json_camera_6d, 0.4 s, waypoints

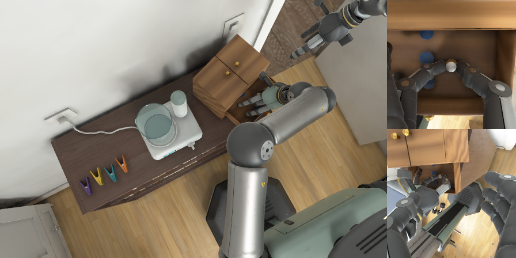R 334 -250 947, -48 28 83, 62 -56 55, 85, tips 0 -52 145, 23 50 147, 0 50 147, -23 50 147. L 237 -120 1106, -31 -10 95, 74 -65 17, 10, tips 0 14 145, 23 -82 144, 0 -14 146, -23 -77 145. Camera 2208, 0 -18 -98
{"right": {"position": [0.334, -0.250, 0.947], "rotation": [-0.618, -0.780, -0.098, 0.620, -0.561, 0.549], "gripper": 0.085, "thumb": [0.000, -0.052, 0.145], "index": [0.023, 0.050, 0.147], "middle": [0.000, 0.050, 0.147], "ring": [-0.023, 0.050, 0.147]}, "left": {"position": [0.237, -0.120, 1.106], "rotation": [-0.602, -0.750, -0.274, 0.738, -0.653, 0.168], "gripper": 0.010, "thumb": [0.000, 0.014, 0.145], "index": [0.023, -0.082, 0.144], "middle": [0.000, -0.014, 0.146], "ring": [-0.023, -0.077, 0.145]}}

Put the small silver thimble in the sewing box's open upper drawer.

{"right": {"position": [0.334, -0.250, 0.947], "rotation": [-0.619, -0.780, -0.097, 0.620, -0.561, 0.548], "gripper": 0.085, "thumb": [0.000, -0.052, 0.145], "index": [0.023, 0.050, 0.147], "middle": [0.000, 0.050, 0.147], "ring": [-0.023, 0.050, 0.147]}, "left": {"position": [0.237, -0.120, 1.109], "rotation": [-0.602, -0.751, -0.272, 0.739, -0.653, 0.169], "gripper": 0.011, "thumb": [0.000, 0.015, 0.145], "index": [0.023, -0.082, 0.143], "middle": [0.000, -0.014, 0.146], "ring": [-0.023, -0.077, 0.145]}}
